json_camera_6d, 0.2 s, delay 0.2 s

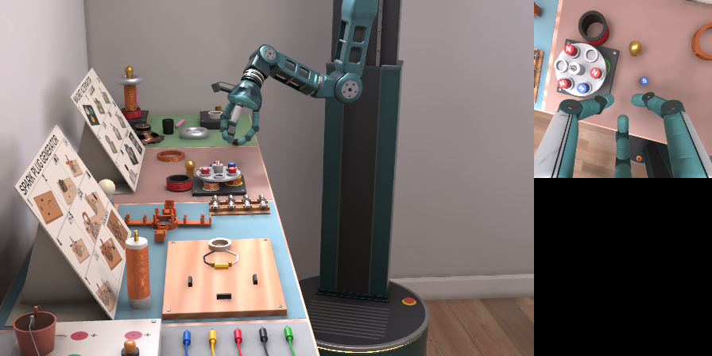R -94 -112 2123, -31 94 14, 18 -8 98, 32, tips 0 -24 153, 20 12 152, -21 12 152. Base. Camera 1470, 1 -95 -31
{"arm": {"position": [-0.094, -0.112, 2.123], "rotation": [-0.933, -0.332, 0.141, 0.178, -0.084, 0.980], "gripper": 0.032, "thumb": [0.000, -0.024, 0.153], "index": [0.020, 0.012, 0.152], "middle": [-0.021, 0.012, 0.152]}, "base": [0.000, 0.000, 0.000]}

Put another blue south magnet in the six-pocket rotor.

{"arm": {"position": [-0.095, -0.116, 2.176], "rotation": [-0.872, -0.481, 0.086, 0.126, -0.050, 0.991], "gripper": 0.032, "thumb": [0.000, -0.024, 0.153], "index": [0.021, 0.012, 0.153], "middle": [-0.021, 0.013, 0.153]}, "base": [0.000, 0.000, 0.000]}
